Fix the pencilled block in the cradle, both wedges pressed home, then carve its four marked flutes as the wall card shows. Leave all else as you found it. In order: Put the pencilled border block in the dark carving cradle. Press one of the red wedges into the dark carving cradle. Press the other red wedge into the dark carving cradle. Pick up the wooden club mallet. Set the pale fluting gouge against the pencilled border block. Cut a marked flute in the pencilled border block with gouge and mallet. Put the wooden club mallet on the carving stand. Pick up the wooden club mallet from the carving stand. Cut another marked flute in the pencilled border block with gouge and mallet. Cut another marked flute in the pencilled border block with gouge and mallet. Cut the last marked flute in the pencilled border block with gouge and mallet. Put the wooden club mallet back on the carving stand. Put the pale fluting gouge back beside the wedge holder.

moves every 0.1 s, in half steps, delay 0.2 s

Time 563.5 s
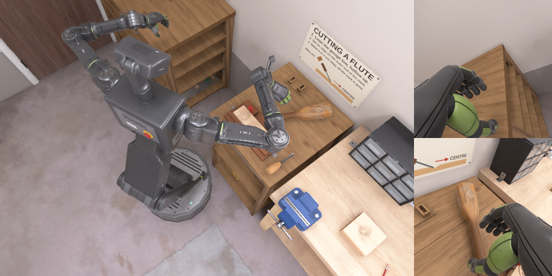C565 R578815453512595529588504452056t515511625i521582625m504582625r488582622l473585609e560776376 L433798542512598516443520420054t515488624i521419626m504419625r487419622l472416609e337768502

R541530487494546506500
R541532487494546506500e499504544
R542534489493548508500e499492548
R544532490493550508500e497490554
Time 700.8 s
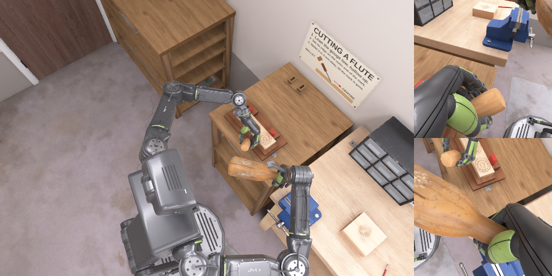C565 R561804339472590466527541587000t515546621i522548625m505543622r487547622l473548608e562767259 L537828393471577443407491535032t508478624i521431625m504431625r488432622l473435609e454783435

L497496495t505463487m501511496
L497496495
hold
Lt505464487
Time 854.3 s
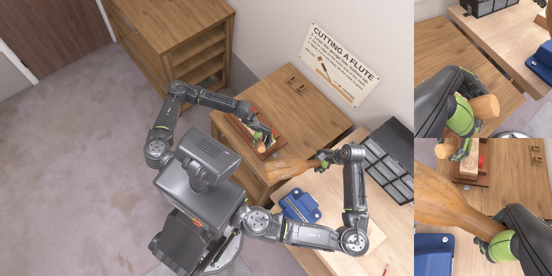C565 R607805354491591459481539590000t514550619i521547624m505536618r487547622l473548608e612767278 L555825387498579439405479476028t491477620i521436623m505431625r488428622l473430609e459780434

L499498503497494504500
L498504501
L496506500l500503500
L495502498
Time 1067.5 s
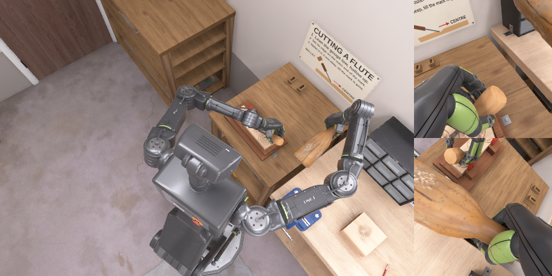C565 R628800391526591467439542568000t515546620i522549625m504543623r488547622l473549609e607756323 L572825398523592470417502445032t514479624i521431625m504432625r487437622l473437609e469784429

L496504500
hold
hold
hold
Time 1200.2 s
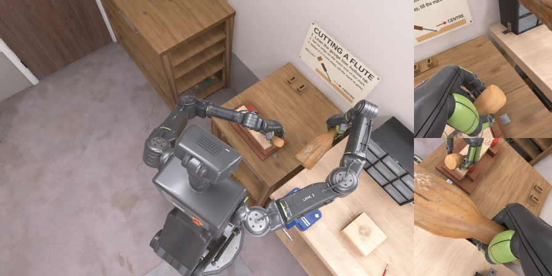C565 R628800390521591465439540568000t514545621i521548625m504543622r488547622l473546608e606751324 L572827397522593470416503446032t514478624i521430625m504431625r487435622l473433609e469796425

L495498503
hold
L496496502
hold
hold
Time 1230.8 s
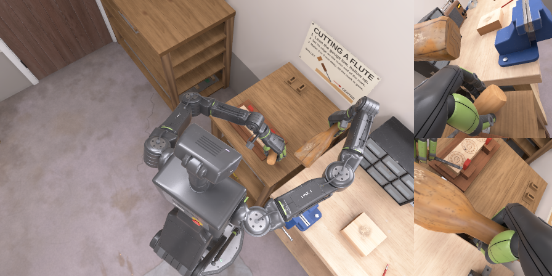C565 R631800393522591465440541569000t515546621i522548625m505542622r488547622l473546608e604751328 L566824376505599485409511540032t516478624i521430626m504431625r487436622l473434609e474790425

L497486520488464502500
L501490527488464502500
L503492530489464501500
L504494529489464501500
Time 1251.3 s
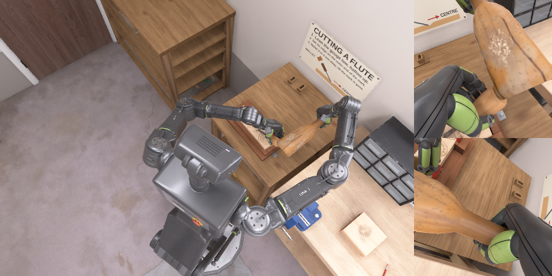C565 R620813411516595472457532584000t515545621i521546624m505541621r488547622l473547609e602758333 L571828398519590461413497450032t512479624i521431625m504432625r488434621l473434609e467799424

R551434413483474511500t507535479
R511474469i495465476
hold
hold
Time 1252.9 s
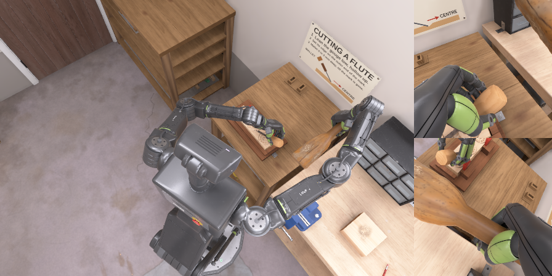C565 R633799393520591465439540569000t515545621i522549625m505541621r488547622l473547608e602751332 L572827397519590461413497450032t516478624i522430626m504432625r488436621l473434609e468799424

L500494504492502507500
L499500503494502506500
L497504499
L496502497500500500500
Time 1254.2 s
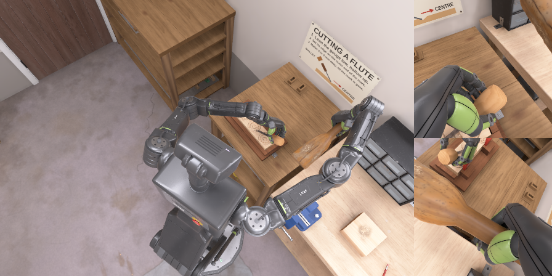C565 R633799393520592465439540569000t515545621i522549625m505541621r488547622l473547608e602751332 L573825398513588455413489453032t516478624i522430626m504432625r488436621l473434609e470797424

L496500500
hold
Lr500505499
hold
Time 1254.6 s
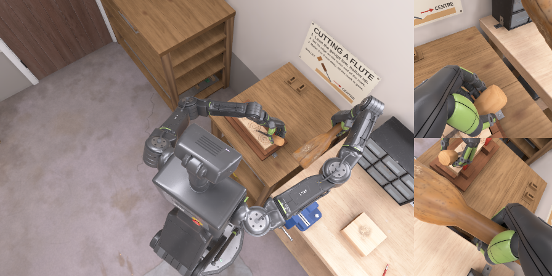C565 R633799393520592465439540569000t515545621i522549625m505541621r488547622l473547608e602751332 L573826398513588455413489453032t516478624i522430626m504432625r487436622l473434609e470797424

hold
hold
L496496500
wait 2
L496498500
hold
R478504523500502504500
R457526576505508502500
R434546613510514501500 L497498499t502463486i498523492r501505498
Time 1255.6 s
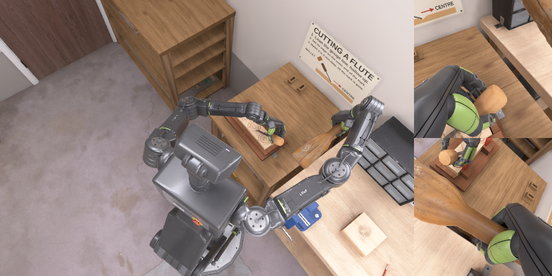C565 R633799394519592465439539569000t515545621i522548625m505541621r488547622l473547608e602751332 L572827399513588455413489453032t516478624i522430626m504432625r487436622l473434609e470797424

R422560612513524500500
R422560587515530499500
R455530535
R492492493503504505500
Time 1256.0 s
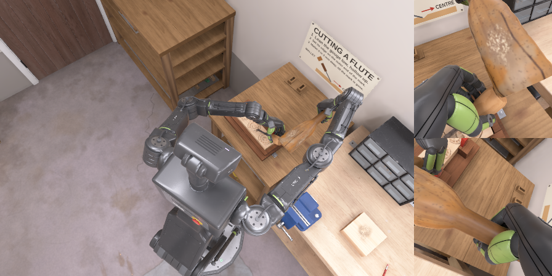C565 R621810417518594471449534579000t515545621i522547625m505541621r488547622l473547608e591757347 L572827400513588455413488452032t514478624i521431625m503432625r487436621l473434609e470797424

R511474478500500504500i495467477l501497499 Lt509461486i500520494m501510497r501506498
R514474475496500502500
R515472474495498503500i495466476 L498496496
R513472470493494504500
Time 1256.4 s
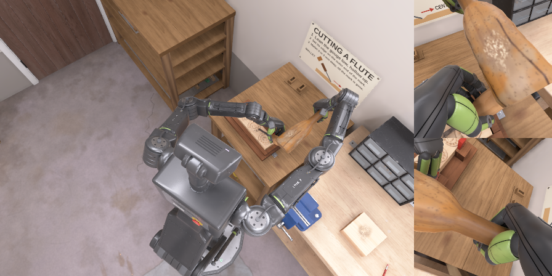C565 R620811416517595472448532579000t515545621i522547625m505541621r488547622l473547609e593759345 L572827398513588455413489453032t513478624i521431626m504432625r487435622l473434609e470797424

R512472467493492504500l500501500
R510472463490492503500e499488498
R506472460491490505500e484490513
R502478462490492507500e463496533
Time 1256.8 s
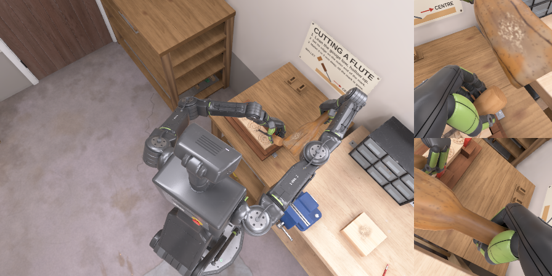C565 R626806412519594470444535575000t515545621i522548625m505541621r488547622l473547608e589756350 L573827398513588455413489453032t514478624i521430626m504431625r488435621l473434609e470797424

R489488479492496507500e466502530 Li499522492
Re492504507
hold
Re504504498
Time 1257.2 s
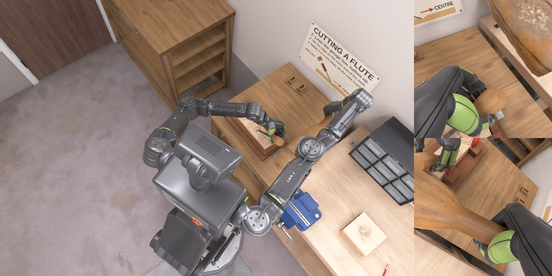C565 R628803408520593469441536572000t515545621i522548625m505541621r488547622l473547608e584755354 L573827398513588455413489453032t514478624i521431626m504432625r488435621l473434609e470797424

Re490504507
Re478506519
Re479506520
Re479506520 Lt506462486r500504499
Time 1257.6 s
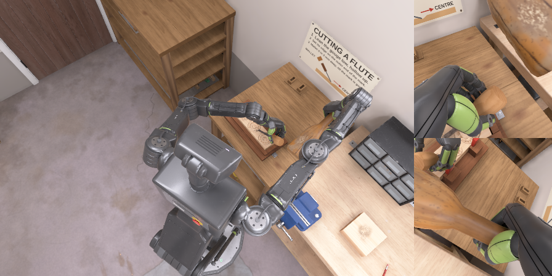C565 R628803408520593469441537572000t515545621i522548625m505541621r488547622l473547608e587755351 L573827398513588455413489453032t514478624i521431625m504432625r488435621l473434609e470797424

Re479506520
Re478506519
Re478506519
R489494488e488504511 L496494497
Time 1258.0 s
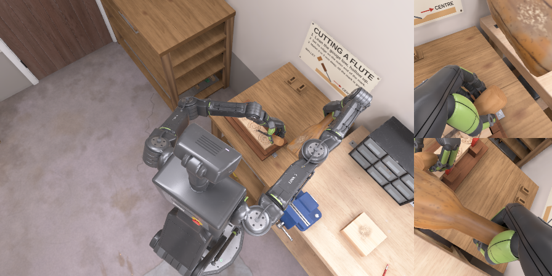C565 R628803408520593469441537572000t515545621i522548625m505541621r488547622l473547608e587755351 L572827398513588455413489453032t516478624i521430625m504432625r487436621l473434609e470797424

R493494492495502503500e517500484 L494488497
R498494492499504498500e544498456 L490478494502504499500
R505494493502508492500e553494442 L486466487502506499500
R513494495506512486500 L484456479504510500500
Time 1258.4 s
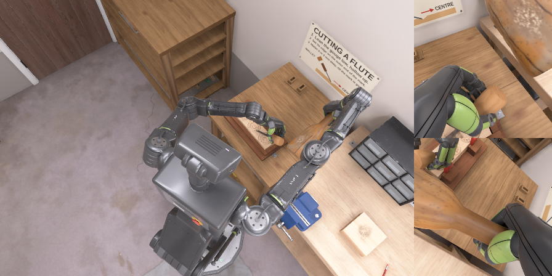C565 R629803409522593469443538573000t515545621i522548625m505541621r488547622l473547608e588755350 L572826398513588455413489453032t516478624i521430625m504432625r487436621l473434609e470797424

R520496503508514482500 L483458473506518499500
R523496508511516478500 L483468473508526498500t503463486r501504499
R524496510512516475500 L487486471511530499500
R526494511511518474500 L489498467512534501500
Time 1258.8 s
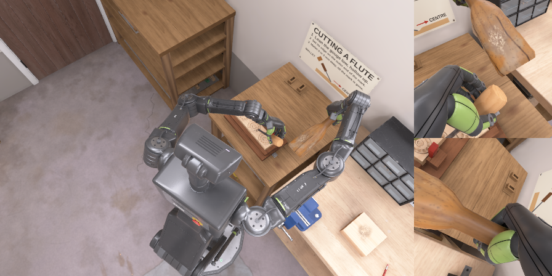C565 R634804409532591473455539580000t515545621i522548625m505541621r488547622l473547608e598753338 L569818394509590457408491462032t516478624i521430625m504432625r487436621l473434609e470793425

R530494509512518475500 L492502464512536498500
R530496509514516475500 L493504465512538498500
R528496510514516475500 L493504465512538498500
R525496509514516475500 L491506466512536498500
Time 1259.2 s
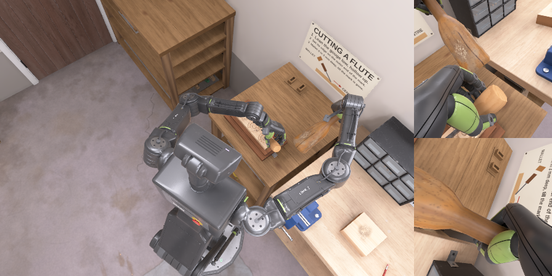C565 R642804413548585477475538589000t515545621i522548625m505541621r488547622l473547608e602752332 L567818387500593464401495486032t516478624i521430625m504432625r488436621l473434609e472792425

R518496504512518475500e503490489 L490506465512536498500
R506498494510516476500 L491506466513536500500
R491500487511516478500 L493510470513538500500
R479504477513516477500 L496516472512540498500
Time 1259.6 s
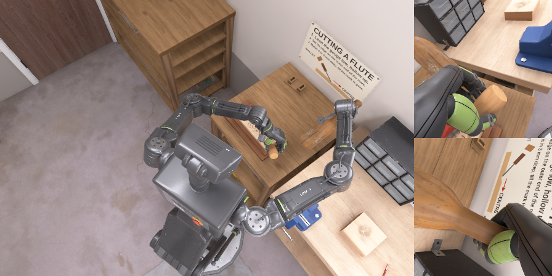C565 R649804414563575479494532595000t515545621i522548625m505541621r488547622l473547608e603751329 L566820380492596474401495513032t516478624i521430625m504432625r488436621l473434609e476791424

R471508472514516479500 L500522479512538498500t502463486
R469508471512514480500 L502524483512536498500
R471506475509514484500 L501526486512536498500
R475504479509512486500 L501526486512536498500
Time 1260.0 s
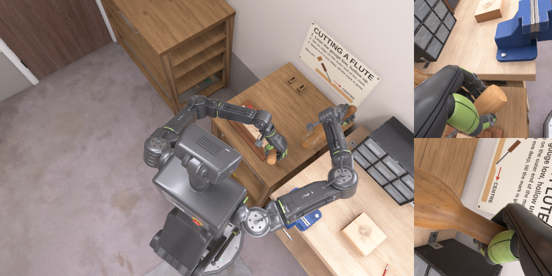C565 R646806410574564479509522597000t515545621i522548625m505541621r488547622l473547608e606748323 L566824376487598486409494540032t516478624i521430625m504432625r488436621l473434609e481790422

R481500485506508490500 L501526486512536498500e526494486
R488498491503504496500 L502526487512534498500
R493496495 L503528489512534498500
R494494497501500502500 L504536491512532498500
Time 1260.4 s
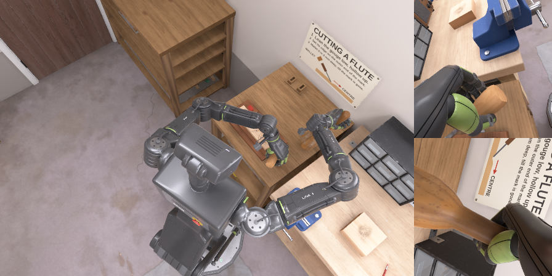C565 R642808406579556477518514597000t515545621i522547625m505541621r488547622l473547608e606749321 L567831374486599498422490562032t516478624i521430625m504432625r488436622l473434609e486790419

L507546492510528497500
R496494500502500504500 L511552494508522498500
R496494500 L510550497506518499500e522502481
L508542498506514499500e520492487
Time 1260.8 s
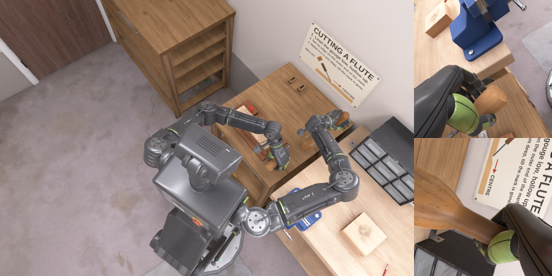C565 R642808405580556477518513597000t515545621i522547625m505541621r488547622l473547608e607749321 L569840372488599509438486577032t516478624i521430625m504432625r488436622l473434609e491792415

L505528502504510498500e515496490
L502514499502506499500
L497504499502502499500
L497498499
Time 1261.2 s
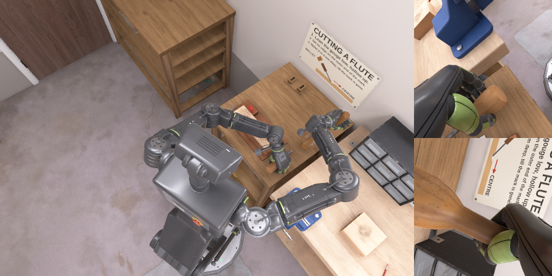C565 R642808406580556478518513597000t515545621i522547625m505541621r488547622l473547608e607749321 L571849372490599513446483582032t516478624i521430625m504432625r488436622l473434609e494792411

hold
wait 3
R496494502
R497494504
R497494504
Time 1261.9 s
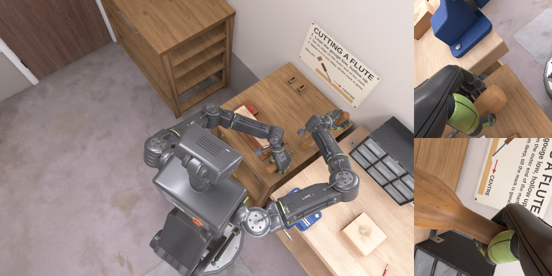C565 R642808406580556478518513597000t515545621i522547625m505541621r488547622l473547608e607749321 L572849373490599514446483582032t516478624i521430625m504432625r488436622l473434609e495792411

Lt501463486i499522493m501511496r500505498
R496492500
hold
hold
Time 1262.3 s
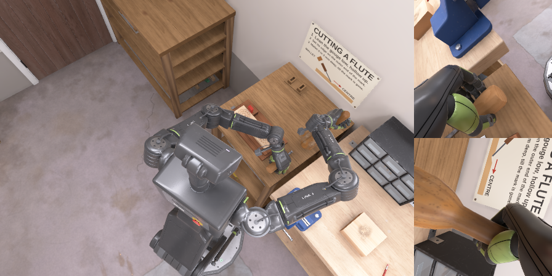C565 R642808406580556477518513597000t515545621i522547625m505541621r488547622l473547608e606749321 L572849373490599514446483582032t515478624i521430625m504432625r488436622l473434609e495792411

R495500498e498500508 L496504500
R495510498502500499500t505527486i496473484m500496497e498502508 L496512500
Rt502510496i498490496m500499499e499508507 L497518499
R495504498t500499500i500501500m500501500r500501500l500501500 L496516497
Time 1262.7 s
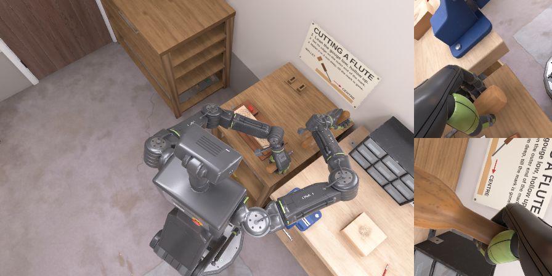C565 R642808406580556477518513597000t515545621i522547625m505541621r488547622l473547608e606749322 L571850372490599514446483582032t515478624i521430625m505432625r487436621l473434609e495792411

R494510497497500504500t500497500i500502499m500503500r500504500l500503500 L497514499
R490516499496498505500t500495500i500503499m500506501r500506500l499505500 L498508501
R484520500496498505500t499487502i501513500m500511502r500513500l499514501
R483520498495498503500t499482504i500510499m500512503r500512500l499511501 Lt502471491i499516495m500508497r501503499
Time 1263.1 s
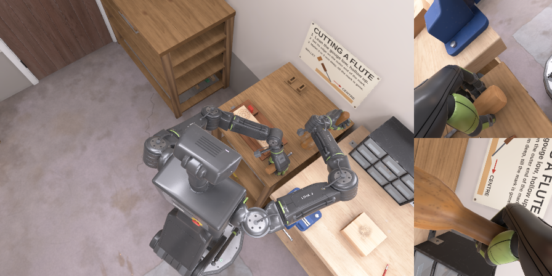C565 R642809406580556478518512598000t516544621i522552626m505541620r488548622l473548608e606750322 L571853372490598514446483582032t515478624i521430625m505432625r487436621l473434609e495794410

R483520498495496503500t498482504i499505500m499514504l499508501 Lt500490498i500506499m500503499r500501500
R485518497495496503500t499496502m499510503l500505500 Lt500501500i500499500m500499500r500499500l500499500
R487514498496498505500t500502500 L496502500499500498500t500503500i500497500m500497500r500497500l500496500
R487512498497498504500t500504500m500503501l501502500 L496500500498500496500t500504500i500495500m500495500r500495500l500494500
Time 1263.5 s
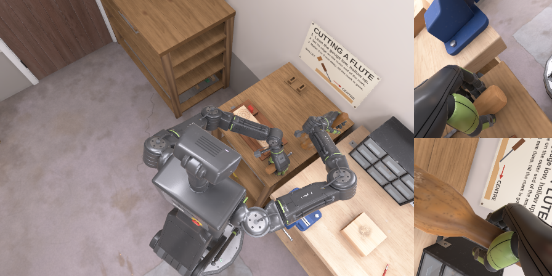C565 R639814406579557478516516597016t515528624i522562625m505555623r488561622l472561609e606751323 L571854372490599514446483582033t515479624i521430625m505432625r487436621l473434609e495794410

R490504499498498501500 L496498500497500495500t500514499i500484500m500484500r500483500l499481500
R495500498t500506500i500495500m500496500r500495500l500495500 L496496500497500495500i500488500m500487500r500483500l500483500
Rl500495500 L496496500495500496500t500506500
Rt500501500i500494500m500495500r500495500l500495500 L496496500495500496500r500495500
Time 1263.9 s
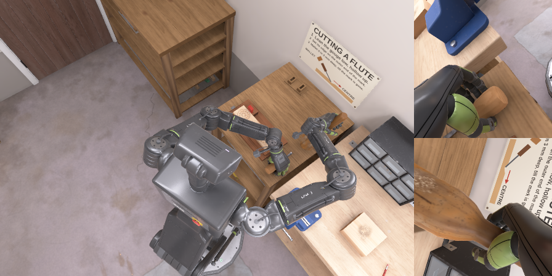C565 R637817406578558478514519597017t515529624i521561625m504561625r488562622l472564609e606752323 L571854372492599513446485583048t515486624i522422626m505424626r487428622l473425610e493795410

Rt500498500i500494500m500495500r500495500l500495500 L496498500494500494500t500498501i499500500l500499500
R497496499i500494500m500495500r500495500l500495500 L496498500495500491500t500498500m499500500
Rm500495500r500495500l501495500 L495498503495500491500
Rt501515496i499493497m500498499 L495496503493500492500
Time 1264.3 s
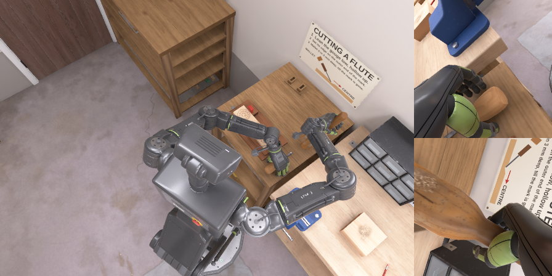C565 R637817406578558478514519597008t515532624i521555626m504555625r488556622l472558609e606752323 L571854372496599509445490583062t515492624i521415625m505416625r487415622l473414609e491797412

Rt504533486i498484492m500494496r500495500l500495500 L496496500493500490500
Rt507545473i498477486m501490493 L494498501493498490500
Rt507540474i497475484m501490494 L496498500494500494500
Rt507535477i496473483m501490495
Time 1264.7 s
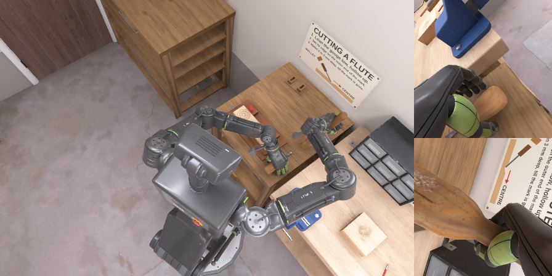C565 R637817406578558478514519597000t515541622i522549624m504550624r488550622l472552609e606752323 L571854373502600504445497583061t515491624i521415626m504416625r487415622l473413609e487799413

Ri497472483r500499500
Ri497471482m501489494
Rt508529483i497474485m502492496
Rt507523488i497477488m502494497
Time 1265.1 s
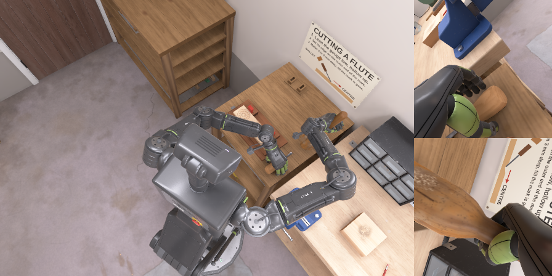C565 R637817406579558478514519597000t513547620i521549624m502547623r488547622l472549609e606752323 L571854373505600502445501583061t515491624i521415626m504416625r487415622l473413609e486800413

Rt505516493i498481491m501496498
R494496501t506519492i497479490m502496498
Rt506524488i497476487m501494497
Rt507529484i497473485m501492496
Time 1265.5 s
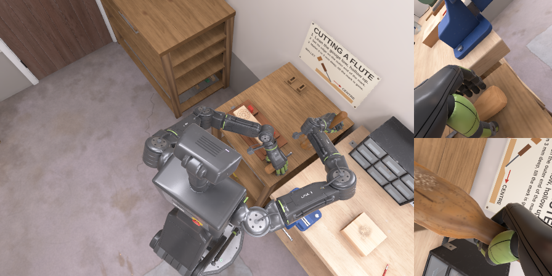C565 R637817406579557478514519597000t514545621i521550625m504547623r488547622l472549609e606752323 L571854373505600502445501583061t515491624i521415626m504416625r487415622l473413609e486800413

Rt507533479i496470482m500491494
Rt508537475i496469480m500490493
Rt508536476 L496498500t500495500i500505500m500505500r500505500l500505500
L495498503500502500500
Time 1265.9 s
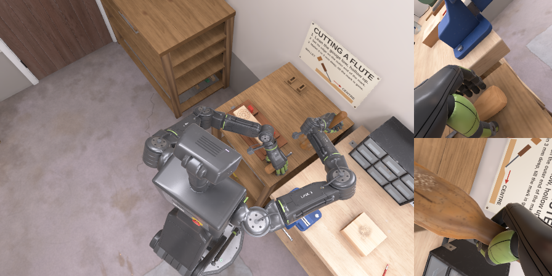C565 R637817406579557478514519597000t515545621i521549625m506547624r488547622l472549609e606752323 L571854373505600502445501583061t515491624i521415626m504416625r487415622l473413609e486800413

L495498503500504500500t500495500i500505500m500505500r500505500l500504500
L494498501t500496500i500505500m500505500r500505500l499504500
Rt509535477 L496498500t500496500i500505500m500505500r500505500l499504500
Lt500496500i500505500m500505500r500505500l500504500
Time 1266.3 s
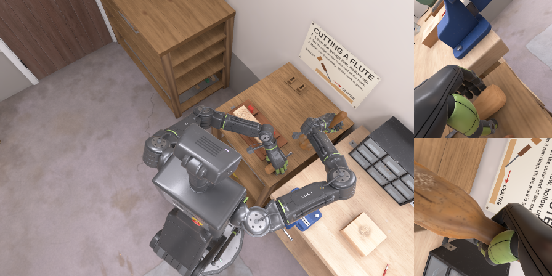C565 R637817406579557478514519597000t514546620i521548624m504547623r488547622l472549609e606752323 L571854373504600502446501584051t515486624i521420626m504421625r487420622l473418609e486800414

Ri496470480 Lt500496500i500506500m500505500r500505500l500505500
Lt500496500i500506500m500505500r500505500l500505500
Lt500496500i500506500m500505500r500505500l500505500
Ri496470480 Lt500501500i500501500m500505500r500505500l500505500
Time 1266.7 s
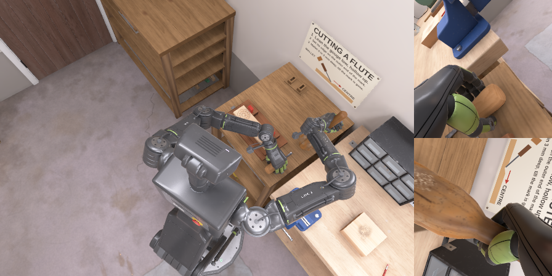C565 R637817406579557478514519597000t514546620i521548624m504547623r488547622l472549609e606752323 L570854373504600502446501584040t515482624i521427626m504427625r487427622l472424609e485800414

Lm500505500r500505500l500505500
Lt501491499i500506499m500501499r500505500l500506500
Lt502475494i500513497m501504498
Ri496469480 Lt503463488i500519494m501508497
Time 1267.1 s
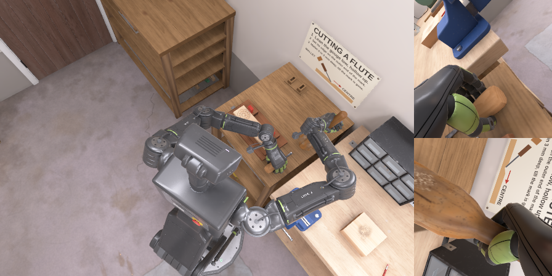C565 R637817406579557478514519597000t514546620i521547624m504547623r488547622l472549609e606752323 L570854373504600502446501584037t515482624i521429626m504432626r487433622l472430609e485800414

Rt509535478 Lt503462486i499521493m500510496r501506498
Lt503462486i499523493m500512496l500501500
Ri496468479
Rm501490494 Ll500501500
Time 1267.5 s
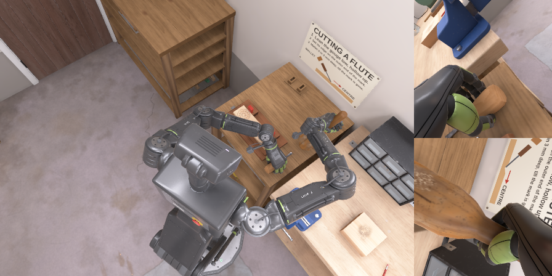C565 R637817406579557478514519597000t514546620i521548625m504546623r488547622l472549609e606752323 L570854373504600502446501584032t515478624i521430626m504431625r487435622l472435609e485800414

hold
hold
R497492499 L495488498
R497488499 L492476498499498498500
R501482502498498505500 L490460499497494499500
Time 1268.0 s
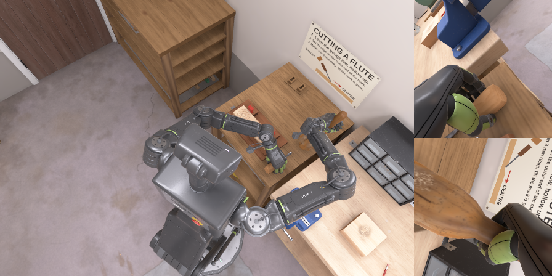C565 R637817406579557478514519597000t514546620i521548625m504546623r488547622l472549609e606752323 L570854373504600502446501584032t516478624i521431626m504432625r488436621l473436609e485800414

R506476506496496509500t510534478i496467478 L487446498497490499500
R517472511494494514500e496484505 L485432497496486500500
R525470516493490520500 L484428495494484501500
R531468520488488525500 L484434500494480501500e487472523
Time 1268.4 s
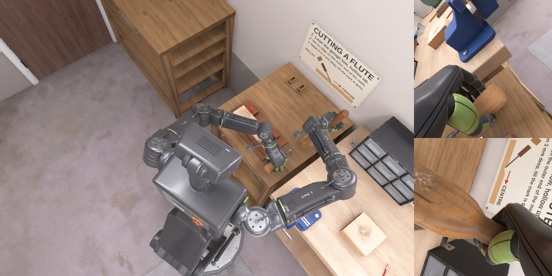C565 R638815407578559478512521597000t514546620i521548625m504546623r488547622l472549609e606751323 L569847373505600501443502582032t516478624i521431626m504432625r488436621l473436609e483798416

R531472520487486527500 L488444502492476502500e484476520
R521472509487484527500 L490458507489472501500
R507472496486484528500t510534479i496466477 L493466508489468501500
R488474482485484531500 L491470509488464502500
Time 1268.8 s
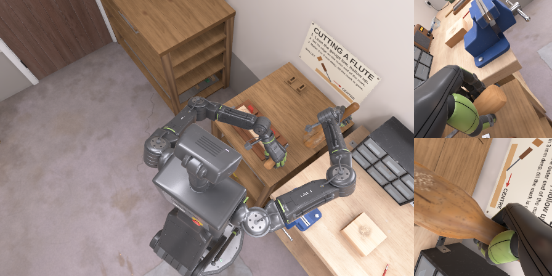C565 R645811411570568478501530595000t514546620i521548625m504546623r488547622l472549609e605749325 L566834373504600496431505572032t516478624i521431626m504432625r488436621l473436609e480792421

R471476472486482533500 L491470509488464502500
R463476465484482534500 L491472509488464502500
R461476462481482533500 L491472509488464502500
R460476460481482533500 L492472511487464500500
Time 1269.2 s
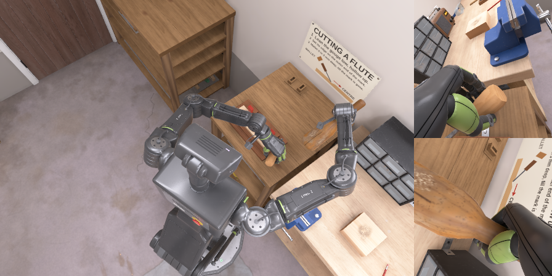C565 R644807409558578478483538591000t514546621i521548625m504546623r488547622l472549609e605749324 L565827375504599489415509552032t516478624i521431626m504432625r488436621l473436609e475792424

R459476458481482533500 L494476514488464502500
R459476458481482535500e496496509 L496480518488464502500
R460476460480484534500 L500484521489466501500
R463478465482486530500 L503490526489466501500
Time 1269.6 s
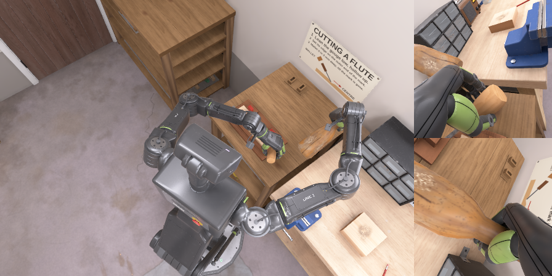C565 R637803400544586475462543582000t514546621i521548625m504546623r488547622l472549609e606749321 L565822377507598481404512527032t516478624i521431626m504432625r488436621l473436609e471792426

R465482469483486527500 L504494529488464502500
R473486476486490521500 L504494532488462502500
R483488484490494515500 L504494532488464502500
R488492491494498510500i496465476 L503494530489464501500
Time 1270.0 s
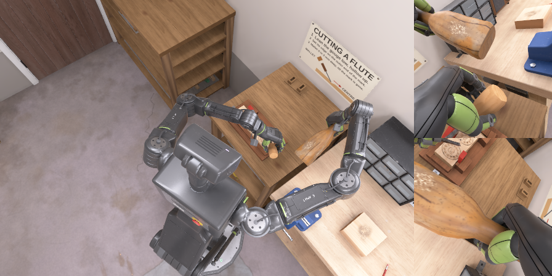C565 R629800393529591469444542571000t514546621i521548625m504546623r488547622l472549609e606748322 L566820383511596474401511499032t516478624i521431626m504432625r488436621l473436609e468793426

R493494495 L504494529489466501500e499502498
R495494496496500505500 L504496528489466501500e502502499
L504500528489468501500t501463486i499523492m501511496
Rt511533480i496465475 L506506524490472503500
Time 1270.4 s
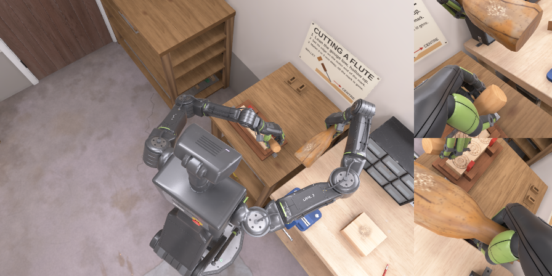C565 R627799391525591467440541568000t514546621i521548625m504546623r488547622l472549609e606748322 L568819389517594470404509472032t516478624i521431626m504432625r488436621l473436609e467795426

L507512521492476502500
L507516517496482500500
L504516512497488499500
L501512506498492501500
